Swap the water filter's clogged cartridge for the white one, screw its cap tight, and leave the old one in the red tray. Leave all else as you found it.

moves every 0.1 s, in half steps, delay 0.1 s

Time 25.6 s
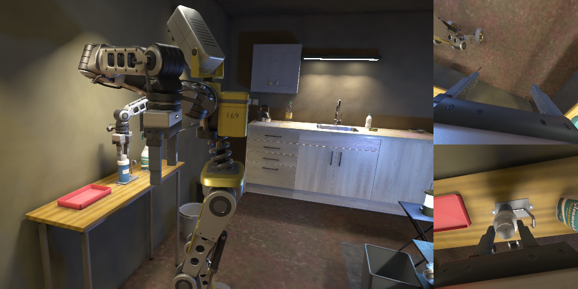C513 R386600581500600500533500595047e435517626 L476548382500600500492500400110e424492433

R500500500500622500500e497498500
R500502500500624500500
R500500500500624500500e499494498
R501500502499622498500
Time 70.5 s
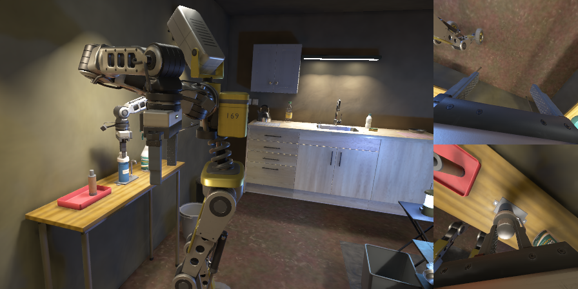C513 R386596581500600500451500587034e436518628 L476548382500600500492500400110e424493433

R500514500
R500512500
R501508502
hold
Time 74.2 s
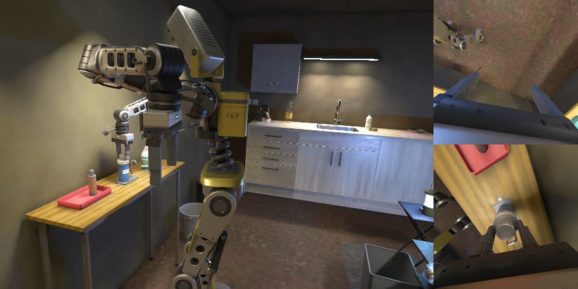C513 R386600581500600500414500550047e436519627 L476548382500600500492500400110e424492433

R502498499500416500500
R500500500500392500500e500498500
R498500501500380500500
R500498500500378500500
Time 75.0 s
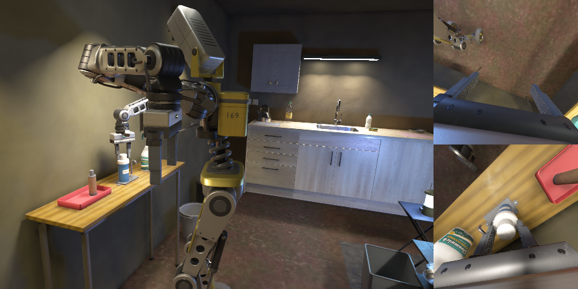C513 R386599581500600500440500420047e436519627 L476548382500600500492500400110e424492433

R500498500500378500500
R500498500500376500500
R500500500500376500500e500502500
R500500500500378500500
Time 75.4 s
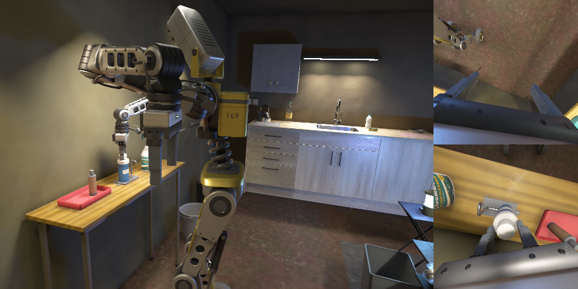C513 R386599581500600500525500403047e436519627 L476548382500600500492500400110e424492433

R500498500500378500500e500498500
R500500500500378500500
R500500500500378500500e500496500
R500500500500378500500
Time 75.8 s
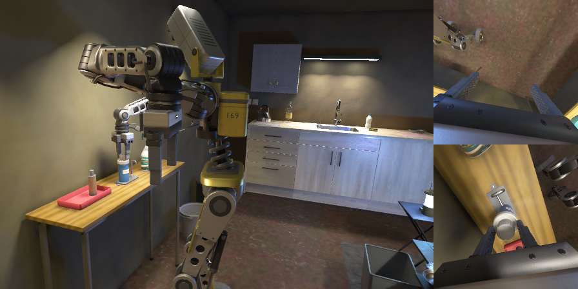C513 R386599581500600500591500459047e436519627 L476548382500600500492500400110e424492433

R499498498500376500500
R500500500500376500500e500498500
R500500500498378501500
R500498500498378501500
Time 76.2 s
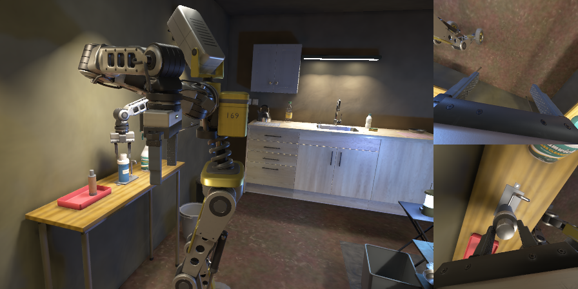C513 R386599581501600500589499546047e436519627 L476548382500600500492500400110e424492433

R501500502500378500500e501498502
R500498500501376502500
R499498498501376502500
R500500500500382500500e500498500
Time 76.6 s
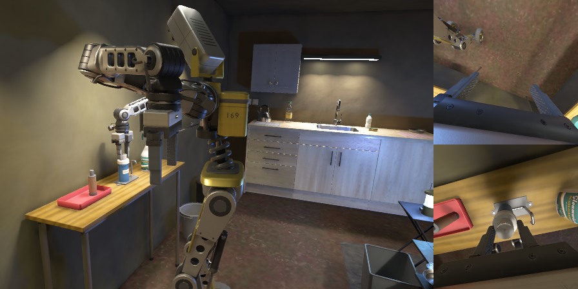C513 R386598581500600500520500598047e436519627 L476548382500600500492500400110e424492433

R498500501500402500500
R500500500500428500460
R500500500500460500460
R500500500500486500460
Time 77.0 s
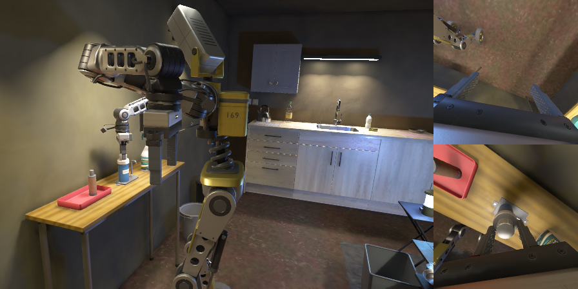C513 R386598581500600500450500587047e436519627 L476548382500600500492500400110e424492433

R500500500500498500500
R500500500
R500500500500500500466
hold
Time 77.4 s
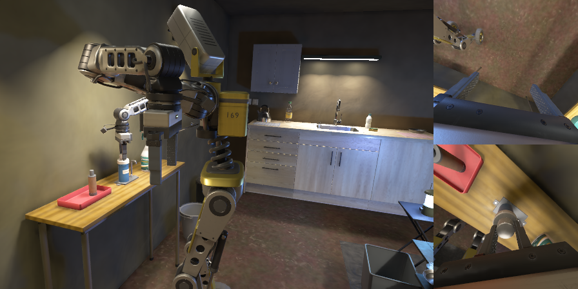C513 R386598581500600500445500583034e436519627 L476548382500600500492500400110e424492433

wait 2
R500500500500526500500
R500500500500554500500e500498500
R500500500500586500500
R500500500500608500500e500498500
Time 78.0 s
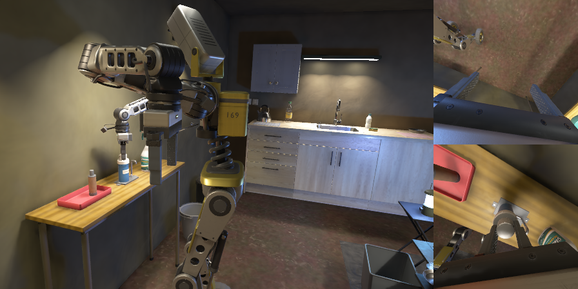C513 R386598581500600500468500595034e436519627 L476548382500600500492500400110e424492433

R498500501500620500500
R498500501500622500500e500498500
R498500501500624500500
R500500503500624500500e501498502
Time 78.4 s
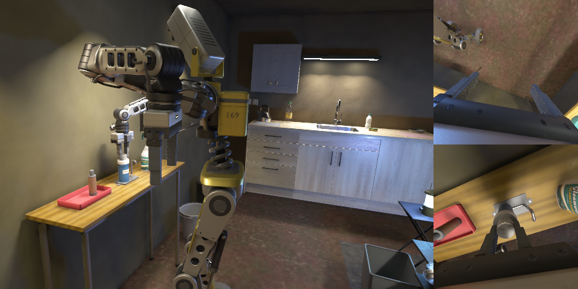C513 R386599581500600500552500586034e436519627 L476548382500600500492500400110e424492433

R500500503500624500500
R500500503500624500500e501498502
R500500503500624500500
R501500504500622500500e501496502 Le501500502
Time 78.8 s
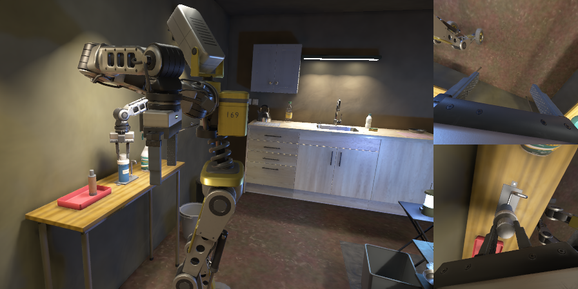C513 R386599580500600500599500512034e436519627 L476548382500600500492500400110e424492433

R501500504500622500500
R503500503500624500500
R503500503500624500500e503500503
R503500503500624500500
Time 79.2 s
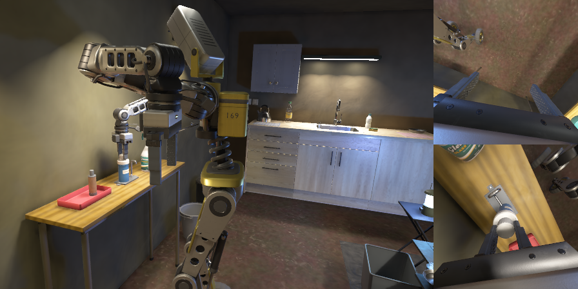C513 R386599580500600500572500430034e436519627 L476548382500600500492500400110e425492433

R503500503500624500500e503496503
R503500503500624500500
R504500502500622500500e503498503
R504500502500622500500
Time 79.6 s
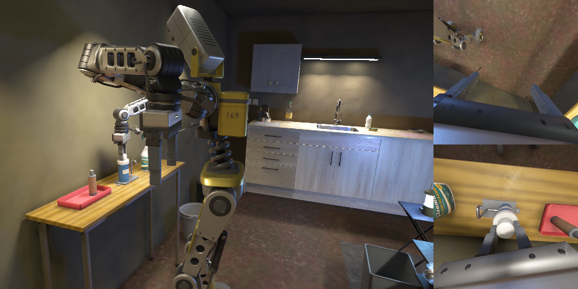C513 R386599581500600500490500401034e436519627 L476548382500600500492500400110e425492433

R504500502500624500500e501496502
R503500500500624500500 Le499508498
R503500500500624500500e501500502
R503500500500624500500
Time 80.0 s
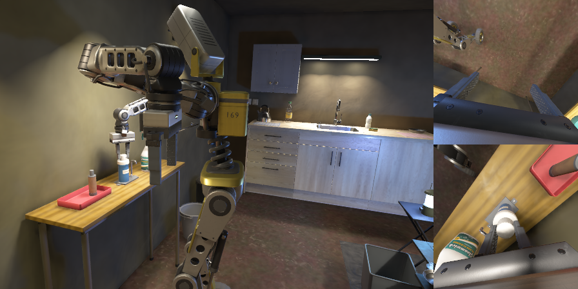C513 R386599581500600500416500446034e436519627 L476548382500600500492500400110e424492433

R503500500500622500500e501498502
R503500500500618500500
R502500499500598500500e500498500
R502500499500572500513
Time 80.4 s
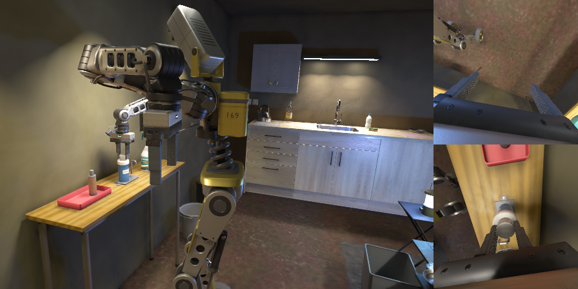C513 R386599581500600500404500529034e436519627 L476548382500600500492500400110e424492433

R500500500500538500500
R500500500500508500500
R500500500500476500500
R500500500500448500500e501498502
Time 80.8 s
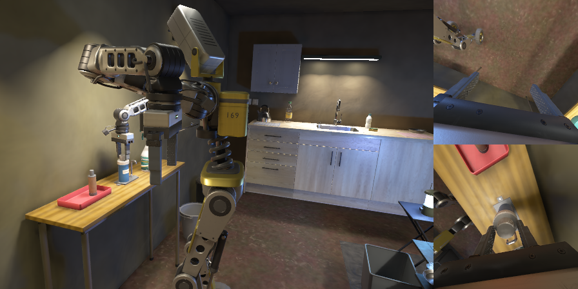C513 R386599581500600500413500549047e436519627 L476548382500600500492500400110e424492433

R500500500500416500500
R500500500500392500500e501494502
R500500500500380500500
R500498500500376500500
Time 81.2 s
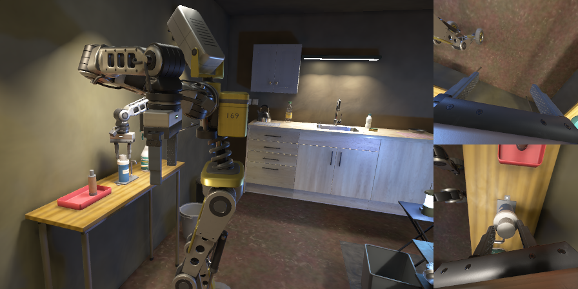C513 R386599581500600500401500486047e436519627 L476548382500600500492500400110e424493433

R500500500500376500500e501498502
R500500500500378500500
R500500500500378500500
R500502500500378500500e500500500
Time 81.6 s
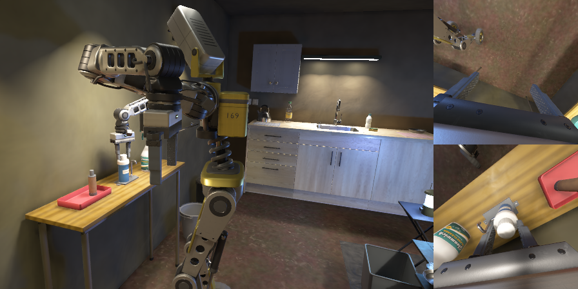C513 R386599581500600500449500414047e436519627 L476548382500600500492500400110e424493433

R500500500500378500500
R500498500500376500500
R500500500502376499500e499498498
R500500500500378500500
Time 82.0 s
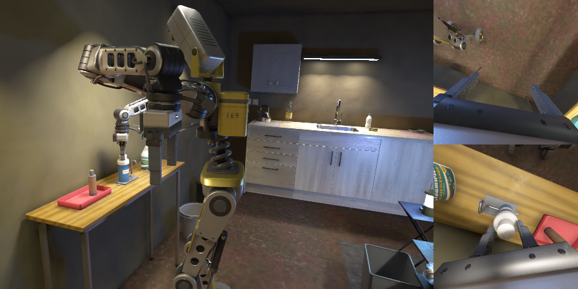C513 R387599581500600500536500407047e436519627 L476548382500600500492500400110e424493433

R499500498500378500500
R501502502500378500500e500500500
R500500500500376500500
R500498500500376500500e500496500
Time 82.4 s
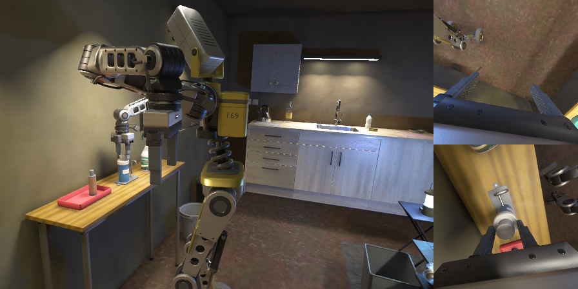C513 R386599581500600500595500470047e436520627 L476548382500600500492500400110e424493433

R500500500500378500500
R499500498498378501500e501498502
R500502500500378500500
R500500500501378502500
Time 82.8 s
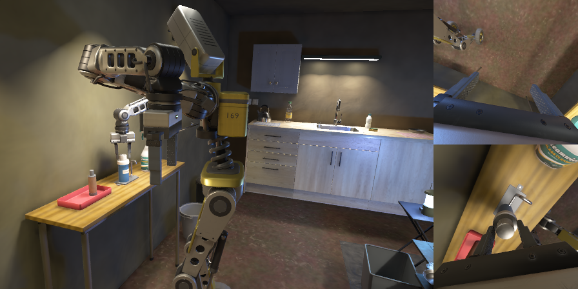C513 R386599581500600500583500556047e436519627 L476548382500600500492500400110e424493433

R500500500500376500500e500496500
R500500500500376500500
R500498500500378500500
R500500500500382500500e501500502
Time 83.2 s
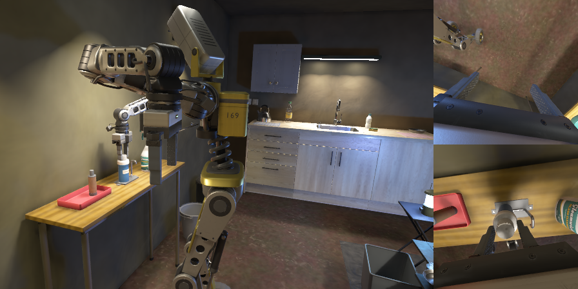C513 R386599581500600500508500600047e436519627 L476548382500600500492500400110e424493433

R498500501500402500500
R500500500500428500460
R502500499500460500460
R500500500500486500466
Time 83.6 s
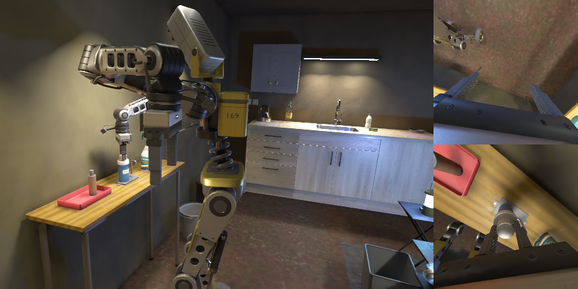C513 R386599581500600500447500585034e436519627 L476548382500600500492500400110e424493433

hold
R500500500500500500500
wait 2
R500500500500524500500
R500500500500554500500e500496500
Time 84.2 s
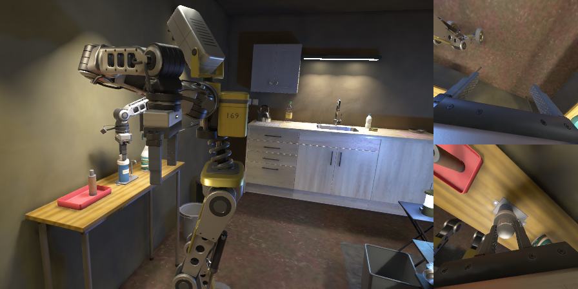C513 R386599581500600500446500584034e436519627 L476548382500600500492500400110e424493433

R500500500500586500500
R500500500500608500500e500496500
R500500500500620500500
R501500502500624500500
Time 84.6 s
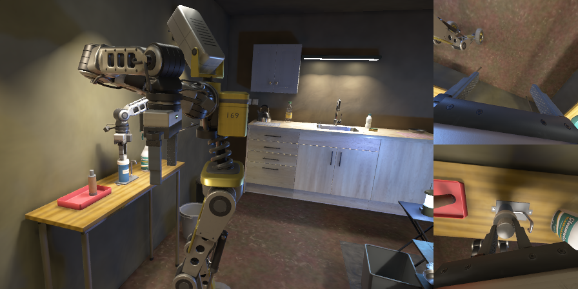C513 R386599581500600500509500600034e436519627 L476548382500600500492500400110e424493433

R500500503500624500500e503500503
R500500503500624500500
R500500503500624500500e501496502
R500500503500624500500
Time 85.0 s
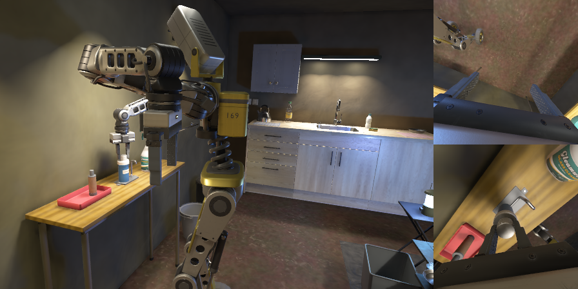C513 R386599581500600500584500554034e436519627 L476548382500600500492500400110e424493433

R500500503500622500500
R501500502500622500500e503500503
R503500503500624500500
R503500503500624500500e501496502
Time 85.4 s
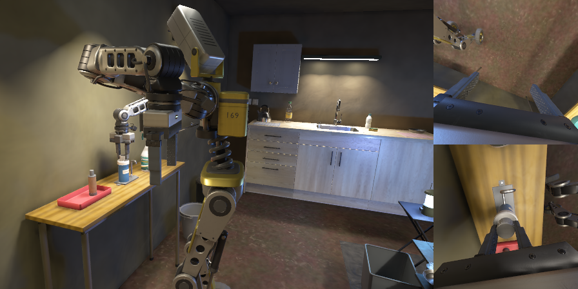C513 R386599580500600500595500468034e436520627 L476548382500600500492500400110e424493433

R503500503500624500500
R503500503500624500500
R503500503500624500500e498496501
R503500503500622500500 Le501502502
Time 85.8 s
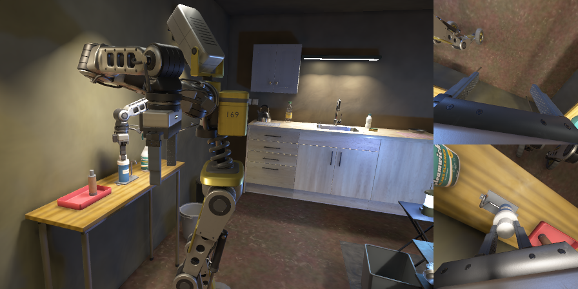C513 R386599581500600500534500406034e436520627 L476548382500600500492500400110e424492433

R503500503500622500500
R504500502500624500500
R503500500500624500500
R503500500500624500500
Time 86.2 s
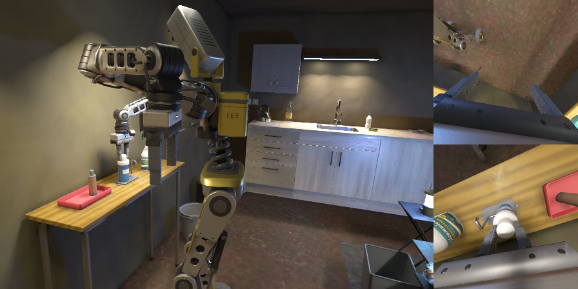C513 R386599581500600500447500415034e435519627 L476548382500600500492500400110e424492433

R503500500500622500500e501502502
R503502500500622500500
R503502500500624500500e501496502
R503502500500620500500
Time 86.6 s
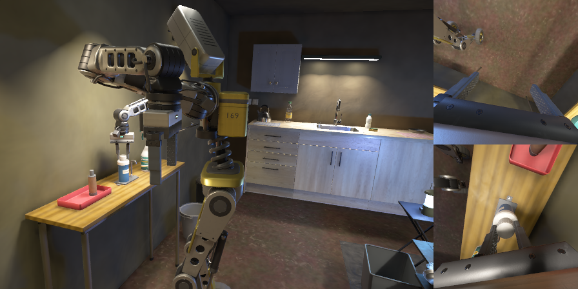C513 R386600581500600500401500488034e436520627 L476548382500600500492500400110e424492433

R503500500500598500500
R500500500500570500513
R500500500500538500500
R500500500500508500500
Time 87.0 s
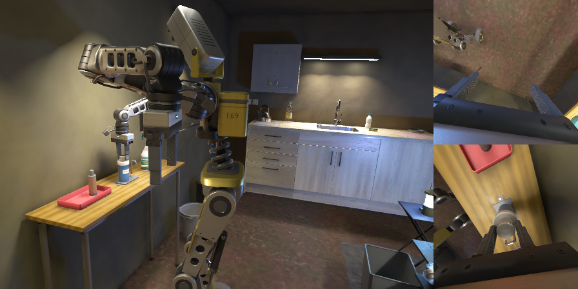C513 R386600581500600500413500549047e436520627 L476548382500600500492500400110e424492433

R500500500500478500500
R500500500500450500500e500494500
R500500500500418500500
R500500500500396500500
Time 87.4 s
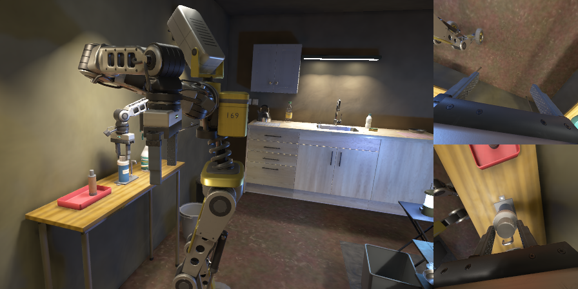C513 R386600581500600500404500528047e436520627 L476548382500600500492500400110e424492433

R500500500500386500500e501500502
R500500500500382500500
R500500500500382500500
R500500500500382500500e501498502
